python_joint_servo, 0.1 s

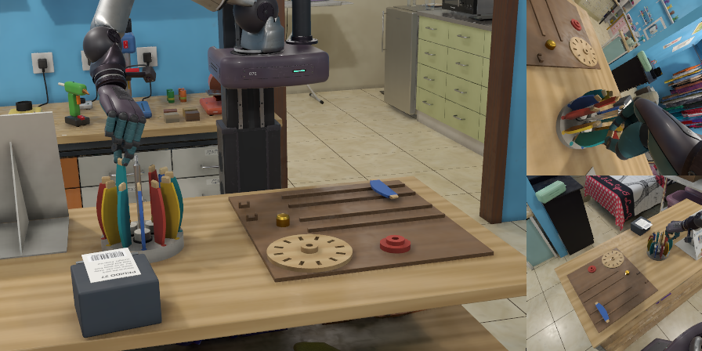R joints 75 65 50 78 -12 27 -82, 568 -374 168, 18 -24 -95, 87 49 4, 4, tips 16 32 124, 16 58 126, 7 44 65, -10 42 58, -22 41 53. Torso joints 830. Base. Camera 1966 -395 561, -93 20 -30, 21 98 -3
arm.servo_j([1.304, 1.127, 0.864, 1.363, -0.211, 0.464, -1.428])
arm.gripper.move(0.004)
arm.move_thumb(0.016, 0.032, 0.124)
arm.move_index(0.016, 0.058, 0.126)
arm.move_middle(0.007, 0.044, 0.065)
arm.move_ring(-0.010, 0.042, 0.058)
arm.move_little(-0.022, 0.041, 0.053)
torso.move(0.830)
base.move(0.000, 0.000, 0.000)

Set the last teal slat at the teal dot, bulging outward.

arm.servo_j([1.305, 1.134, 0.865, 1.364, -0.211, 0.453, -1.431])
arm.gripper.move(0.000)
arm.move_thumb(0.016, 0.040, 0.122)
arm.move_index(0.017, 0.051, 0.124)
arm.move_middle(0.007, 0.044, 0.064)
arm.move_ring(-0.010, 0.043, 0.057)
